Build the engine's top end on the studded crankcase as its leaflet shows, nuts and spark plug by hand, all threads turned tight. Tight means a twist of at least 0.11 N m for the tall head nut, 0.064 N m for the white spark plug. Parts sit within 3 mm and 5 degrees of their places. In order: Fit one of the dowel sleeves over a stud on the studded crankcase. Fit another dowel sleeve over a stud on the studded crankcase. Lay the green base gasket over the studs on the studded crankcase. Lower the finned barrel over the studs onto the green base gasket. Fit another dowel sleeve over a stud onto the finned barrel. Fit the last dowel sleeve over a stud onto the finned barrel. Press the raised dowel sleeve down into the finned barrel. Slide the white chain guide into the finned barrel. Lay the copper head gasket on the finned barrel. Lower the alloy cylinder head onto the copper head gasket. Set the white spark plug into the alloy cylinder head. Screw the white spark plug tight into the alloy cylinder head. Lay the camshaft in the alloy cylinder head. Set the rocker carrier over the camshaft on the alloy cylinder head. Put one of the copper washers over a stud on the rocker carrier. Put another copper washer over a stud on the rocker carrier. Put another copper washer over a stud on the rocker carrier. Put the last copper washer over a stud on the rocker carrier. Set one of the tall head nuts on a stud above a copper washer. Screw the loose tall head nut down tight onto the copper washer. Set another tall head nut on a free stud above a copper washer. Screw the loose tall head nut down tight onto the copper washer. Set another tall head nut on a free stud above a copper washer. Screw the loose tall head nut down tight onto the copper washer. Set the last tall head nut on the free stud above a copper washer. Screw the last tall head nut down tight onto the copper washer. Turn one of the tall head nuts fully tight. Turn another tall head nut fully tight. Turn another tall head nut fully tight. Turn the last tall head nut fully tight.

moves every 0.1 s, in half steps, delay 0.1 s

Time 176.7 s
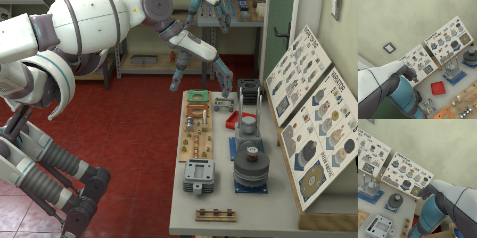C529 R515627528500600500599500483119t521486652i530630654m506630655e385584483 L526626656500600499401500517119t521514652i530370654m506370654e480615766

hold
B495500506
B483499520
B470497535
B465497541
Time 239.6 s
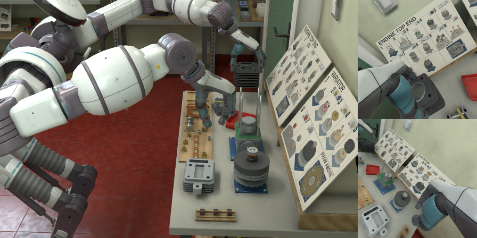C529 R525649519499600500596501529009t521538653i523579654m509554593e398623471 L571681689500600499400500504094t522497654i529383655m505383655e463627773

L492408430e525454454
L491412424e525456452
L488420419e526458448
L487424415e525452442
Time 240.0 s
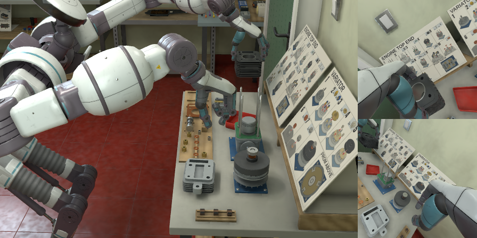C529 R526649519499600500596501529009t521538653i523579654m509554593e399623471 L570663674500600499400500504094t522497654i530383655m505383655e468618764

L488428413e524452438
L488434409e525456434
L487438407e525462432
L486442403e524464428
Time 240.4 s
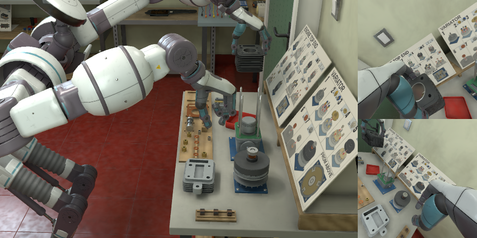C529 R526649519499600500596501529009t521538653i523579654m509554593e399623471 L568650655500600499400500504094t522497654i529383655m505383655e474609750

L488446402502502498500e523466424
L488450400e521466420
L486456399e518468419
L485462397e518474417
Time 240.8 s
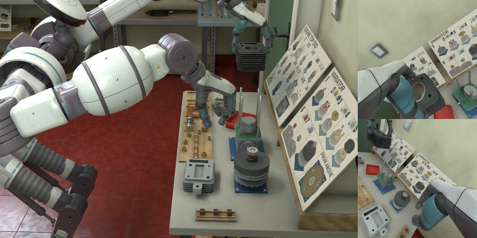C529 R526649519499600500596501529009t521538653i523579654m509554593e399623471 L566640634500600500400500505094t522497654i530383655m505383655e479602734

L485466397e515474413
L487476396e513478412
L487484396e512484410
L487504407e511496424
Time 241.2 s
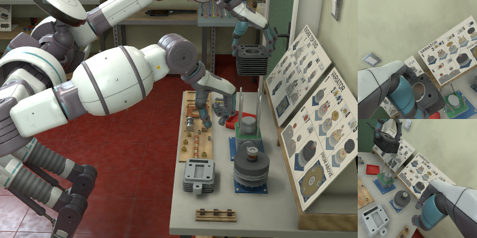C529 R526649519499600500596501529009t521538653i523579654m509554593e399623471 L564635611500600500400500505094t522497654i530383655m505383655e483597715

L489520425e510504441
L492528451e509510463
L495524475e505508483
L496512493e503506495
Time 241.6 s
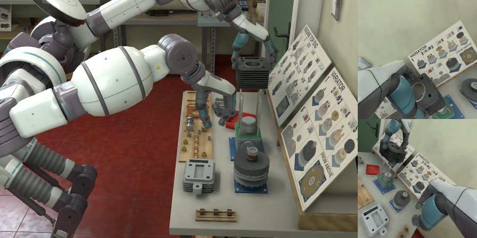C529 R526649518499600500596501529009t521538653i523579654m509554593e398623471 L562640594500600500400500505094t522497654i530383655m506383655e486598701

hold
L496488501
hold
hold
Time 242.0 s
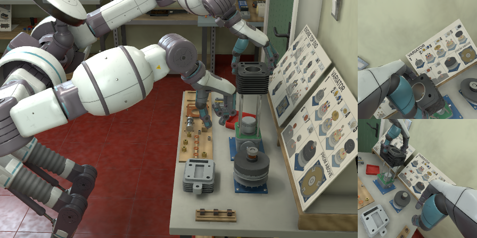C529 R526649519499600500596501529009t521538653i523579654m509554593e399623471 L562643593500600499400500505094t522497654i530383655m505383655e486599701

L498488500500500500500
L498490502
L498492502502500500500
L498496500504502499500
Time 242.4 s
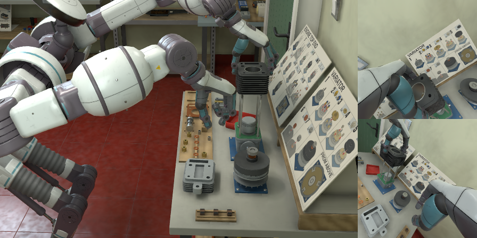C529 R526649518499600500596501529009t521538653i523579654m509554593e398623471 L562643593500600499400500505094t522497654i530383655m505383655e487599701

L498498498504502499500e499498494
L498500498e499496494
L498500500502500500500t499468499i501520501e499498496
L496498501
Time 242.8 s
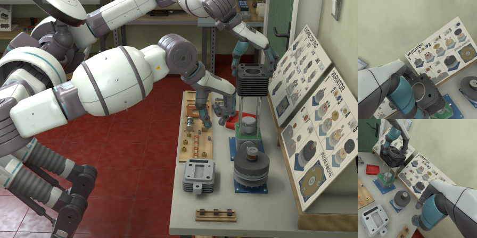C529 R526649518499600500596501529009t521538653i523579654m509554593e398623471 L562645593500600502400500506094t522497654i530383655m505383655e487599700

L496500501
L498504500
L500504502
L498498500
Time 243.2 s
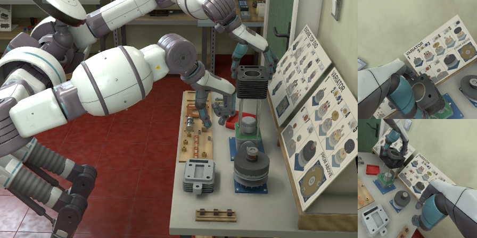C529 R525649519499600500596501529009t521538653i523579654m509554593e398623471 L562647593500600502400500506094t521498654i531384655m506383655e487600700

L498494500
hold
Lt501467499m499511499
hold
L498500500e498496500
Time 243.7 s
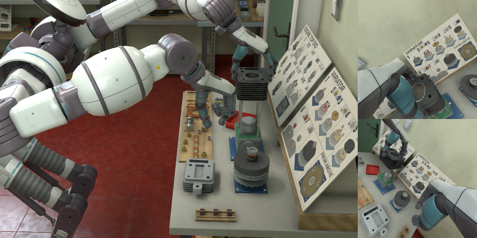C529 R525649519499600500596501529009t521538653i523579654m509554593e398623471 L562649593500600502400500506094t521498654i531384655m506383655e487601700

L498516500e501504504
L498532500e507514503
L498544500e509520504
L498550500e507520507
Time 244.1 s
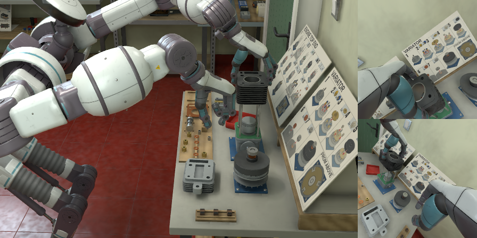C529 R525649519499600500596501529009t521538653i523579654m509554593e398623471 L562654593500600502400500506094t521498654i531384655m506383655e488603700

L498550500e509520502
L498550500e507522507
L498550500e509522502
L498550500e509524502
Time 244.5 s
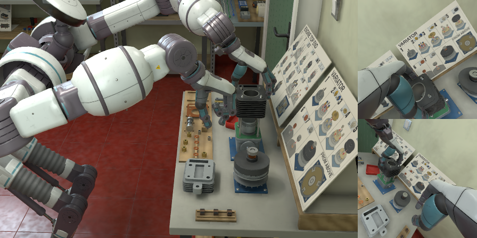C529 R525649519499600500596501529009t521538653i523579654m509554593e398623471 L561667593500600502400500506094t521498654i531384655m505383655e490608702

L498550500e508522500
L498544500e507520503
L498532500t502467499i499519501m500511499e505512497
L498514500502500498500
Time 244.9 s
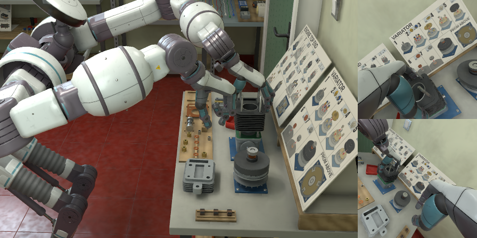C529 R526649518499600500596501529009t521538653i523579654m509554593e398624471 L561680593500600502400500506094t521498654i531384655m505383655e492614702

L498500500
hold
hold
hold
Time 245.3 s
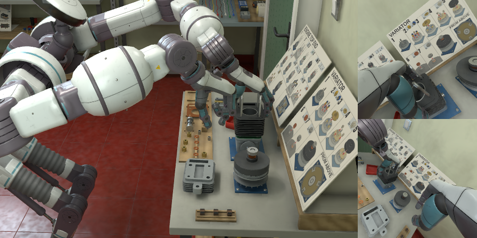C529 R526649519499600500596501529009t521538653i523579654m509554593e398623471 L561683593500600503400500506094t522498654i530384655m505383655e493615702

L498492500
L496496501498500498500
L496496501
hold
hold
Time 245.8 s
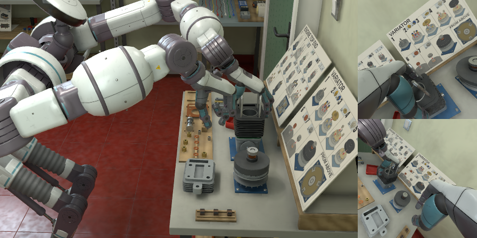C529 R526649519499600500596501529009t521538653i523579654m509554593e398623471 L561684593501600502400500506094t522498654i530384655m505383655e493615703

L496492499
hold
L498492498
L500490498
hold
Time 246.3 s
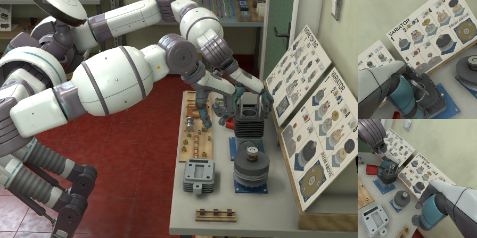C529 R526649519499600500596501529009t521538653i523579654m509554593e398623471 L561685593501600502400501506094t522498654i530383655m505383655e493616702

L500488500
L498490502
Lt500468498
hold
L498490500
